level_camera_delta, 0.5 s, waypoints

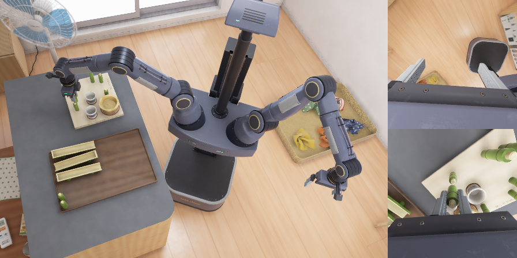R -438 1367 936, 1 100 0, 9 0 100, 21. L 687 1234 460, 0 100 0, -96 0 28, 110. Camera 1509, 10 86 50, 99 -12 0

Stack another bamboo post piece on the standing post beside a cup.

R491505504500500501479 L500500500500500500500
